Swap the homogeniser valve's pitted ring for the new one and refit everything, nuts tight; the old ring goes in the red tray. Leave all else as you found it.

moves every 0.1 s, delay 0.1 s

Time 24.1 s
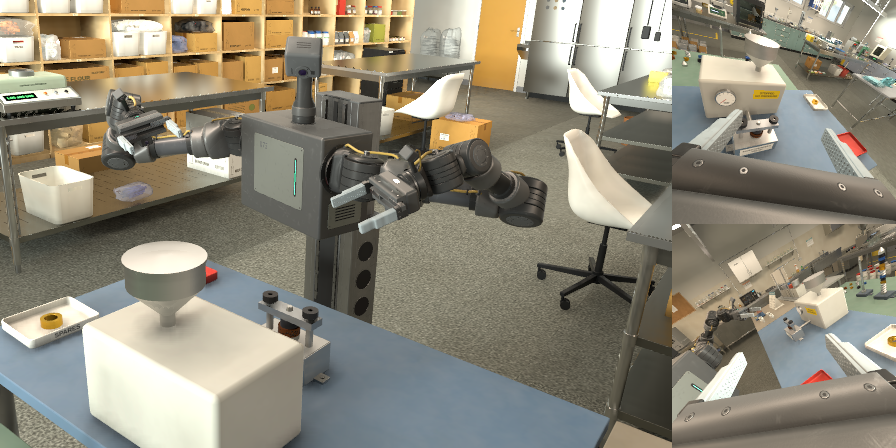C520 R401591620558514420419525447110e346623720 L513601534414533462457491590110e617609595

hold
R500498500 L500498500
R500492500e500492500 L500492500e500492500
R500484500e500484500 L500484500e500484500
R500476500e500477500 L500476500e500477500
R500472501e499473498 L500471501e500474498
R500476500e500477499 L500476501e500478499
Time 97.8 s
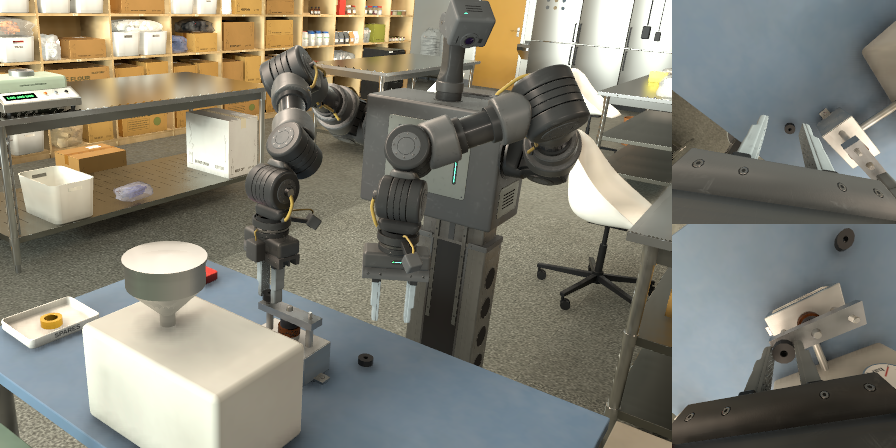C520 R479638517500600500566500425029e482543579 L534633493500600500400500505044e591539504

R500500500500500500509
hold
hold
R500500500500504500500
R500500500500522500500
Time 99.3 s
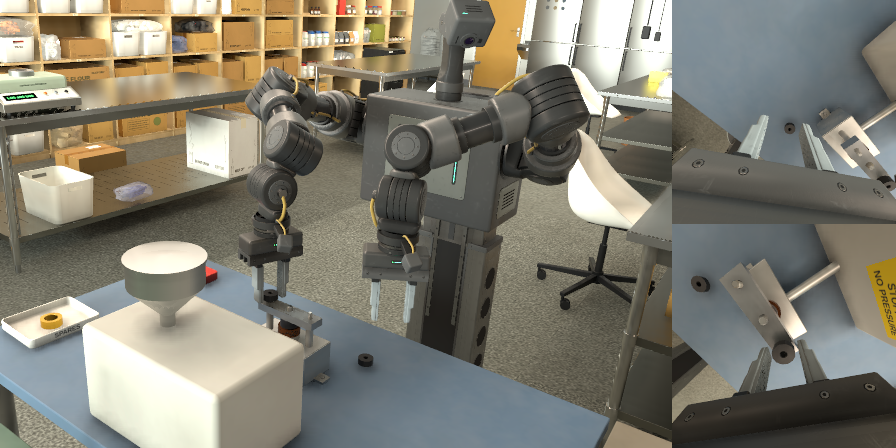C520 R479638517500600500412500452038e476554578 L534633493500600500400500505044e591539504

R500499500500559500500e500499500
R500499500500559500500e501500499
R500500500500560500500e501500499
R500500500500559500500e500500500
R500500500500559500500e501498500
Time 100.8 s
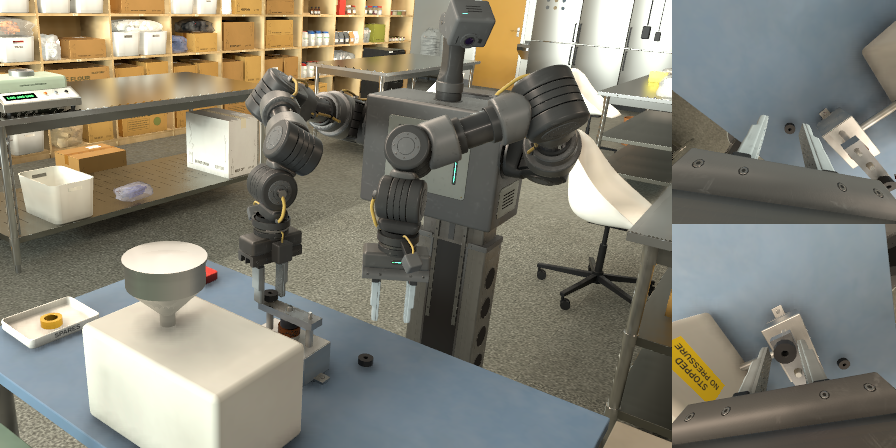C520 R479638517500600500581500558038e476555578 L534633493500600500400500505044e591539504

R500500501500559500500e499502500
R500500500500560500500e500500500
R500500500500559500500
R500500500500559500500e500502500
R500500501500559499500
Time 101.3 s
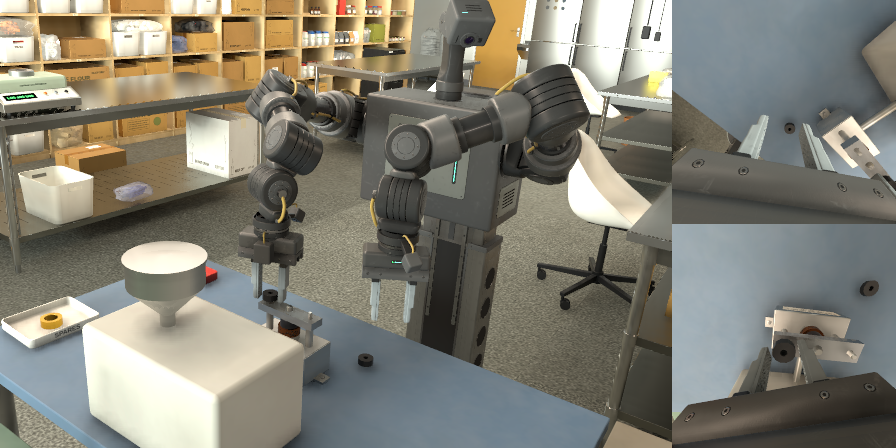C520 R479638517500600500593500463038e476555578 L534633493500600500400500505044e591538504

R500499501500556500500
R500500501500537500500
R500500500500516500500
hold
R501500500500500500482
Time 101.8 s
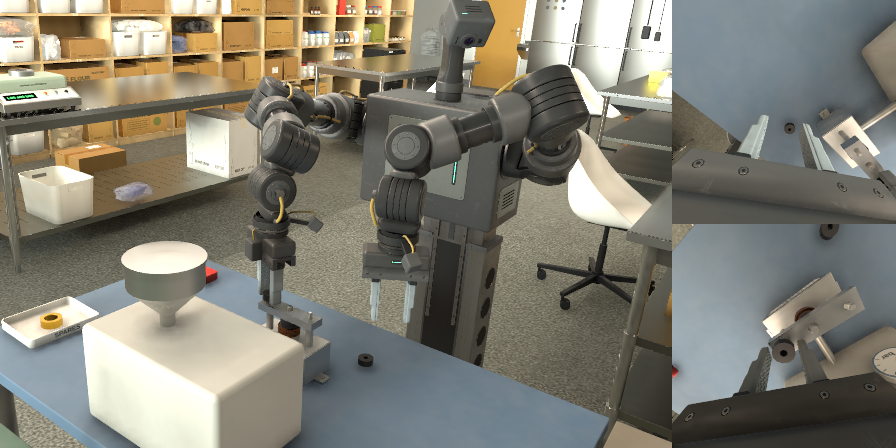C520 R479638517500600500552500415038e475558578 L534633493500600500400500505044e591539504

hold
hold
hold
hold
hold
hold
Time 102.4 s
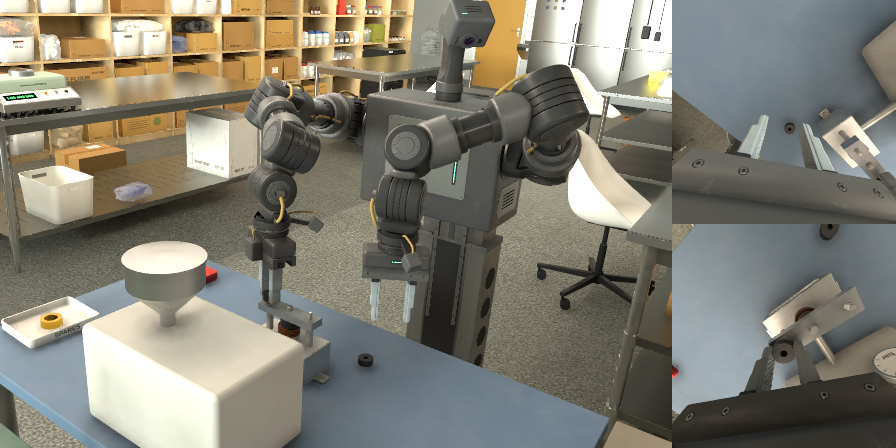C520 R479638517500600500552500415028e475558578 L534633493500600500400500505044e591539504

hold
R500500500500477500500
R500499500500455500500
R500499500500442500500e503486502
R500499500500441500500
R500499500500441500500
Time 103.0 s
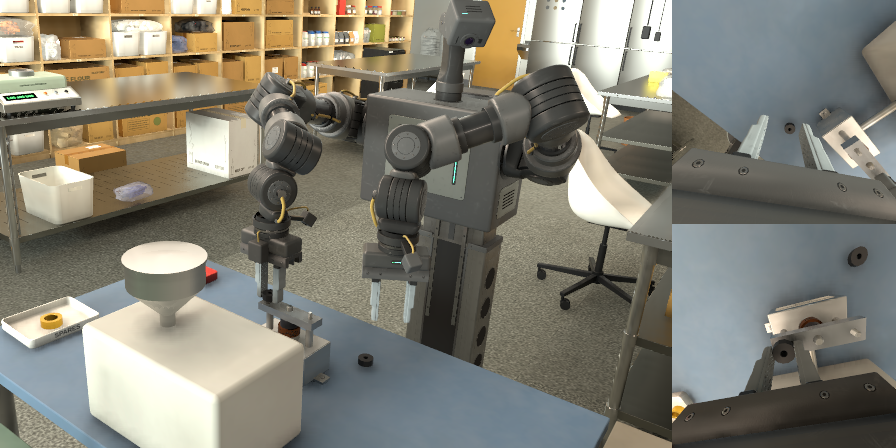C520 R479638517500600500586500449028e475556578 L534633493500600500400500505044e591539504

R500500500500440500500e506485502
R500500500500441500500
R500500500500440500500e505491501
R499500500500440500500e501498500
R499499500500440500500
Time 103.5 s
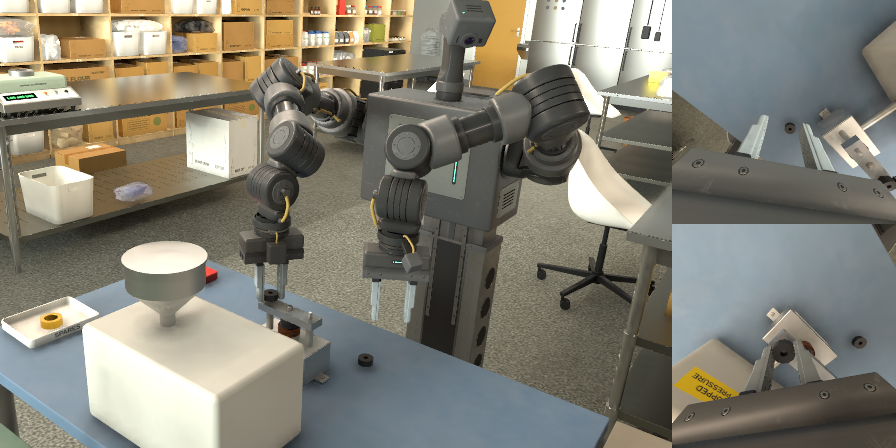C520 R480638517500600500589500545028e478549579 L534633493500600500400500505044e591539504

R499499500500441500500e500500500
R499499500500440500500
R499499500500440500500e499502500
R499499500500440500500e500501499
R499500499500441500500e499502500
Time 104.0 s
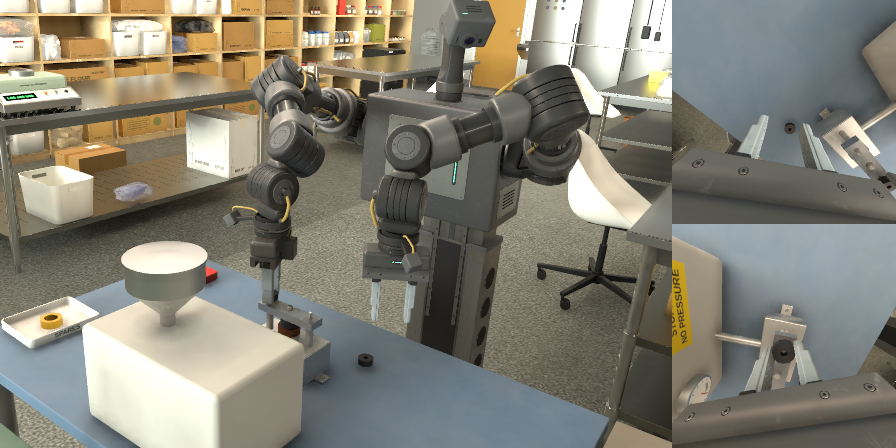C520 R480638517500600500509500600028e478549579 L534633493500600500400500505044e591539504

R499500499500440500500e501499500
R499500499500440500500e501500500
R499500499500440500500e500501500
R499500499500441500500e500501500
R499500499500441500500e500499501
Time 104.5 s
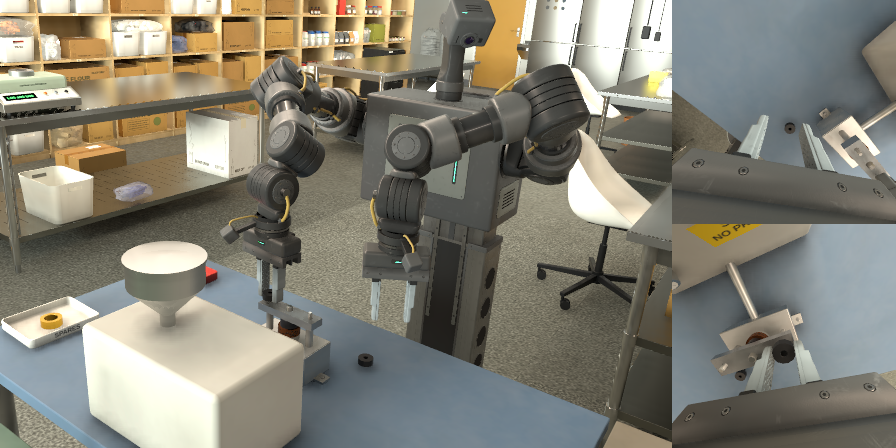C520 R480638518500600500421500561028e478549579 L534633493500600500400500505044e591539504

R499499499500440500500e500499501
R499499499500440500500e500499501
R499499499500441500500e500500500
R500499499500441500500e501499500
R500500499500441499500e500501500
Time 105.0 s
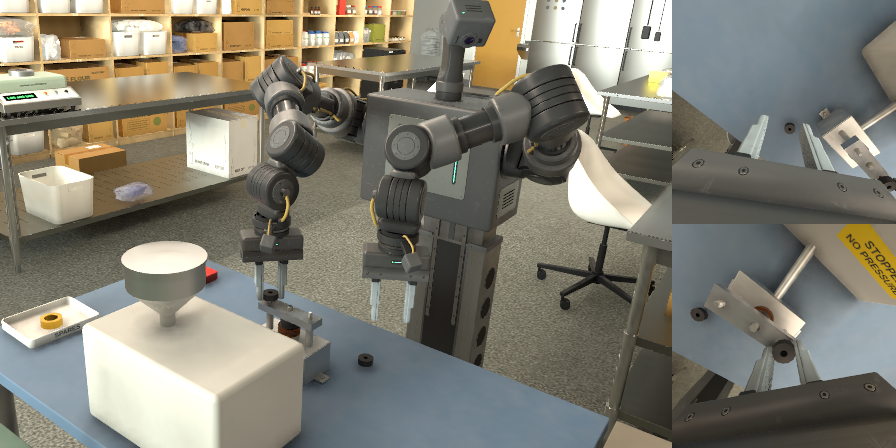C520 R479638518500600500406500465028e478549579 L534633493500600500400500505044e591538504

R500500499500440499500e501500500
R500500499500440499500e500500500
R500500499500440500500
R500500499500440500500
R500500499500441500500
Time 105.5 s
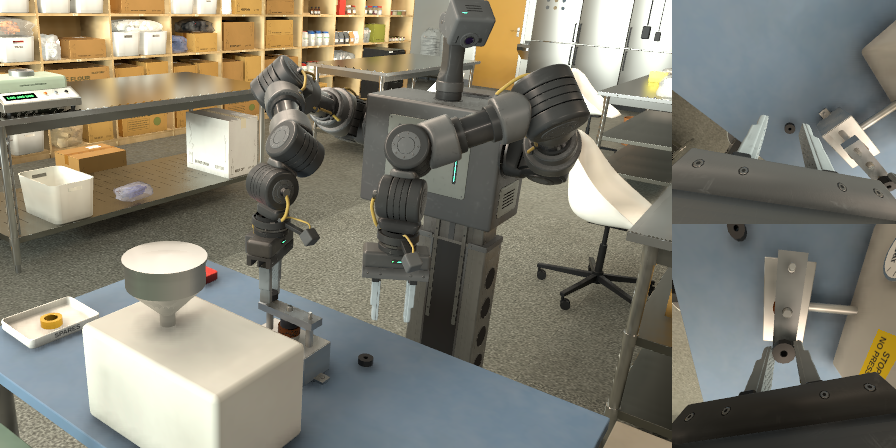C520 R479638518500600500479500402028e478548579 L534633493500600500400500505044e591538504

R500500499500441500500
R500500499500444500500
R500500500500462500500
hold
R500500500500497500500
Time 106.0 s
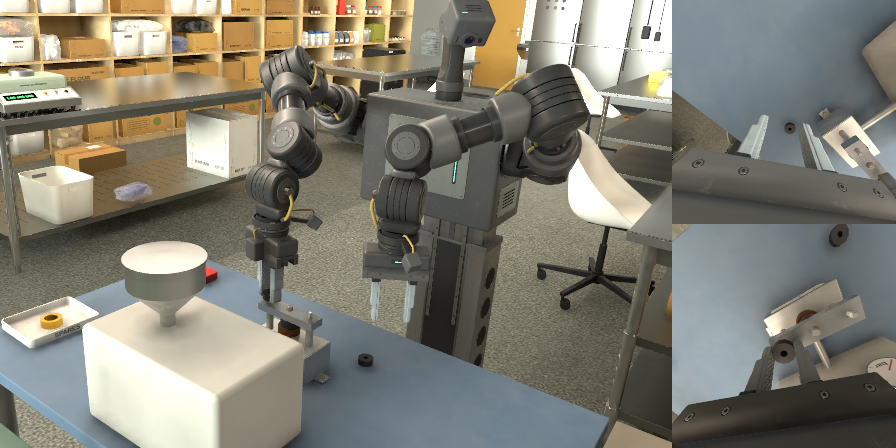C520 R479638517500600500564500424028e482543579 L534633493500600500400500505044e591538504

hold
hold
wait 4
R500501500500500500510
hold
hold
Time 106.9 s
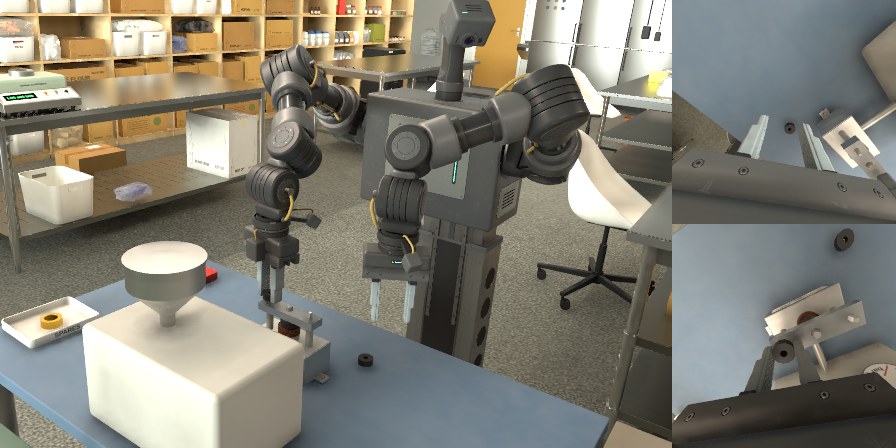C520 R479638517500600500567500425035e482542579 L534633493500600500400500505044e591538504

hold
R500499500500512500500
R500499500500534500500
R500500500500552500500
R500500500500559500500
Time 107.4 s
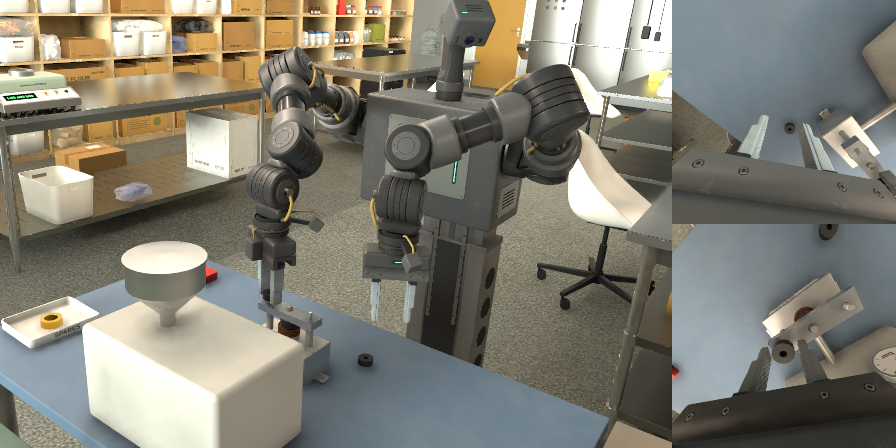C520 R479638517500600500543500410038e482543579 L534633493500600500400500505044e591538504

R500500500500559500500e489517499
R500500500500559500500
R500500501500559500500
R500500501500560500500
R501500500500559500500
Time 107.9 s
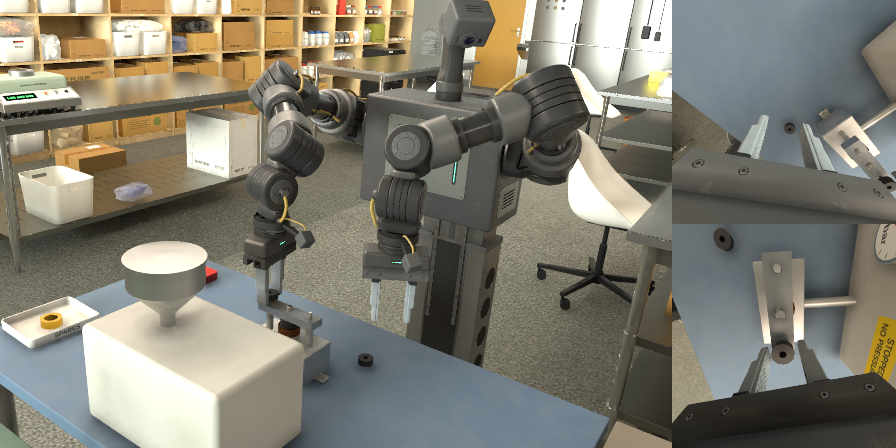C520 R479638517500600500447500415038e477551579 L534633493500600500400500505044e591539504

R500500500500559500500
R500500500500559500500e499505499
R500500501500559500500e500499500
R500500501500559500500e501499499
R500499500500559500500e500500500
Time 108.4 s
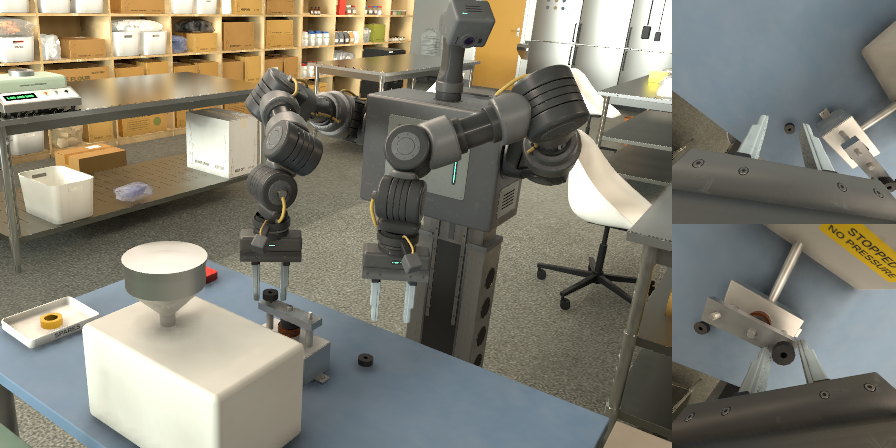C520 R479638517500600500400500499038e476555578 L534633493500600500400500505044e591539504

R500500500500560500500e500500500
R500500500500560500500e501498500
R500500500500559500500e501498500
R500499500500560500500e500500500
R500499500500559500500e500500500
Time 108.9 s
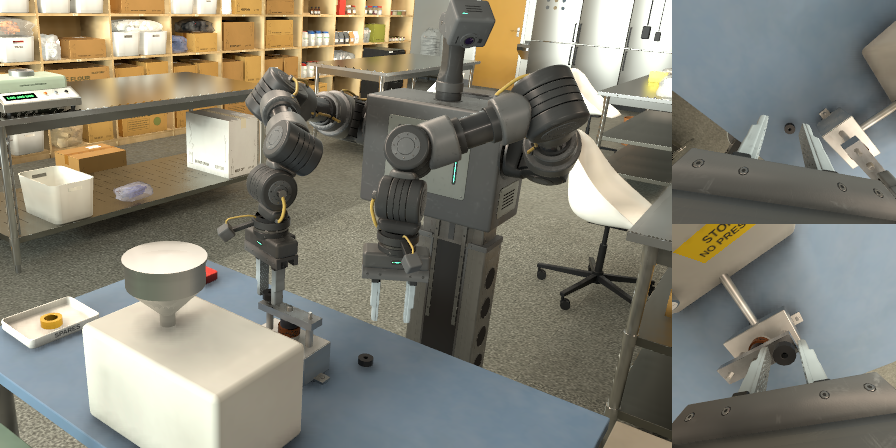C520 R479638517500600500446500584038e476554578 L534633493500600500400500505044e591539504

R500500501500559500500e499501500
R500500500500559500500e500501500
R500500500500559500500e500501500
R500500500500559500500e501499500
R500500501500559500500e501499499
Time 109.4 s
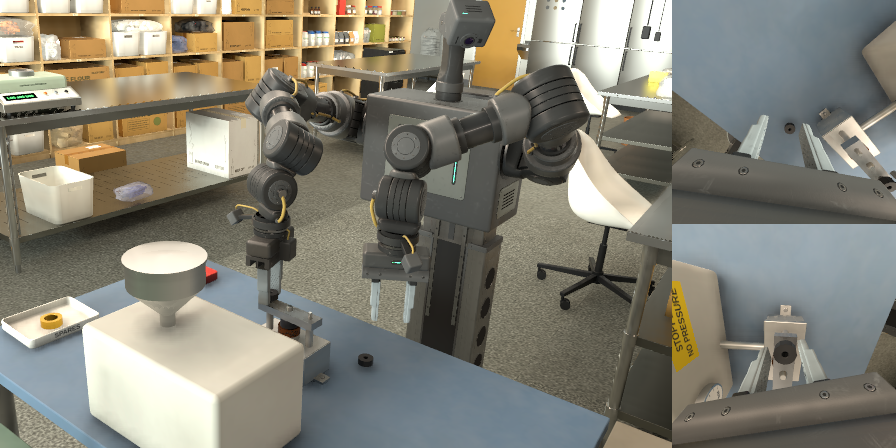C520 R479638517500600500543500590038e476555578 L534633493500600500400500505044e591539504

R501500501500560500500e499501500
R501500500500559500500e500501500
R500500500500560500500e500500500
R500500500500560500500e501499500
R500499500500560499500
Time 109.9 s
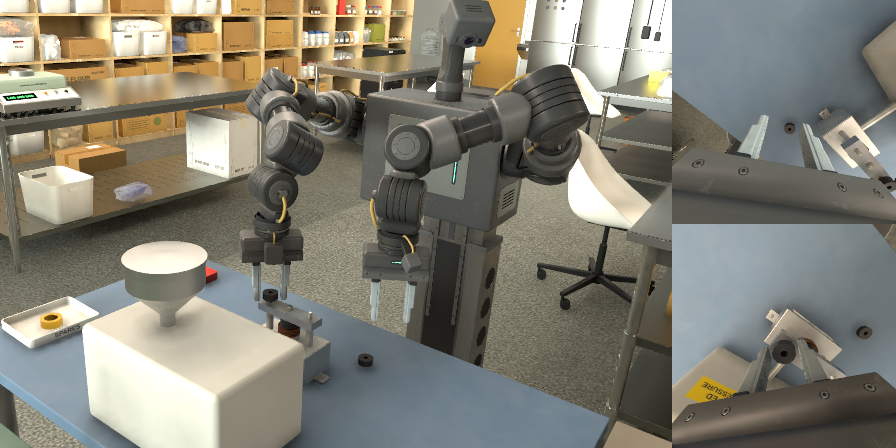C520 R479638517500600500599500512038e476555578 L534633493500600500400500505044e591539504

R500500500500559499500e499502500
R499500500500559500500
R500500501500559500500
R500500501500548500500
R500500500500526500500
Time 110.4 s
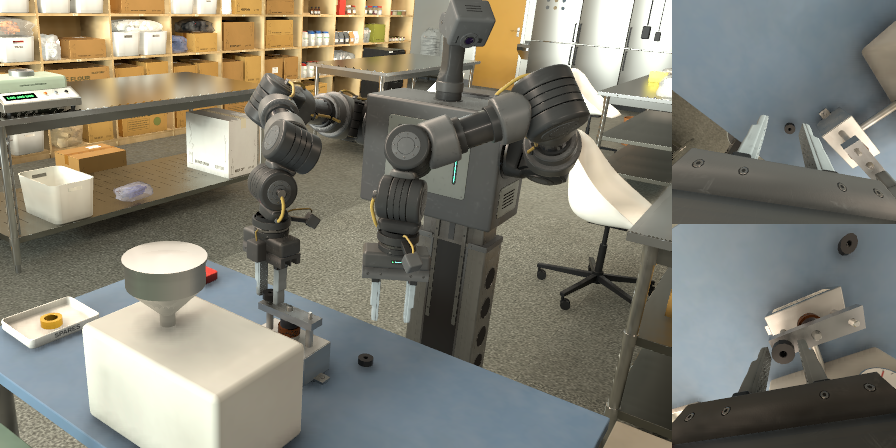C520 R480638517500600500563500423038e475557578 L534633493500600500400500505044e591539504

R500500500
hold
R500499500500500500481
hold
R500500500
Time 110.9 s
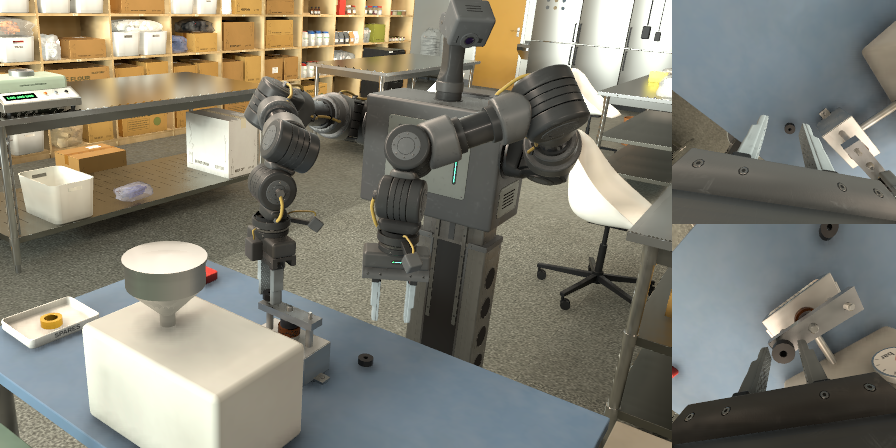C520 R479638517500600500552500415037e475559577 L534633493500600500400500505044e591539504

hold
hold
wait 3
R501500500500477500500
R501500500500455500500e503488502
R500500500500442500500
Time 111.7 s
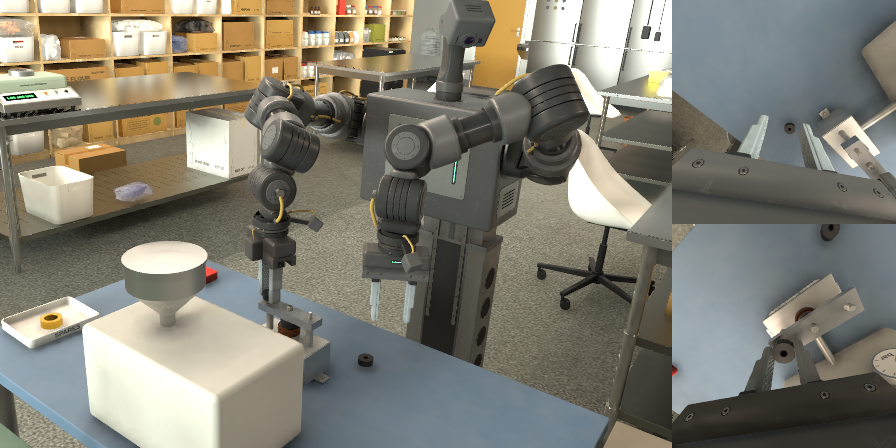C520 R479638517500600500559500420028e475558577 L534633493500600500400500505044e591539504

R500500500500441500500
R500500500500440500500
R500499500500440500500
R500499500500441500500
R500499500500441500500
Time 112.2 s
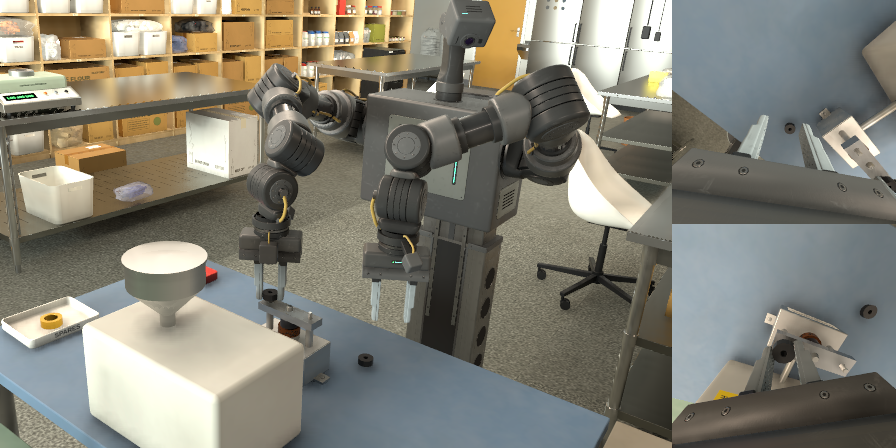C520 R480638517500600500600500507028e477552578 L534633493500600500400500505044e591539504

R499499500500441500500e502494501
R499499500500441500500
R499499500500441500500e499499501
R499499500500441500500e499500501
R499499500500440500500e499501500
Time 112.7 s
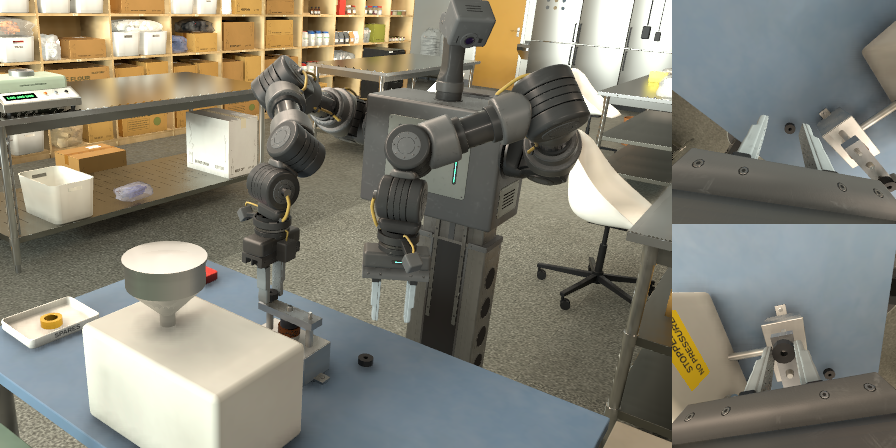C520 R480638517500600500548500588028e478549579 L534633493500600500400500505044e591539504

R498499500500441500500e500500500
R498499499500441500500e500500500
R498498499500440500500e501499500
R498498499500440500500e500499501
R499498499500440500500e501499500
